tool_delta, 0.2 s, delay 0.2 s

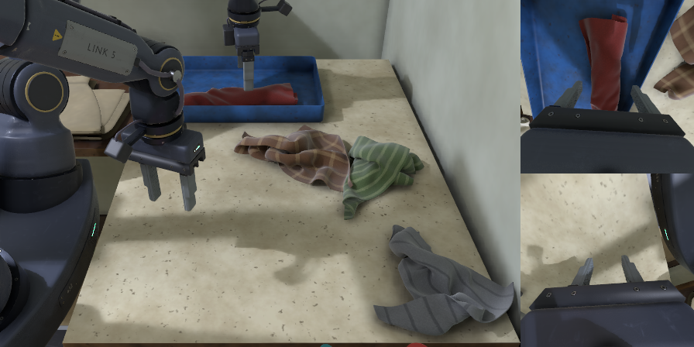R -138 521 655, 3 100 4, -92 1 39, 52. L -33 524 1099, 0 100 7, 16 7 -98, 92. Base. Camera 611, 0 59 81, 100 0 0

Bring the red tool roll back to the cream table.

R560470493498503472500 L485497507494499496500
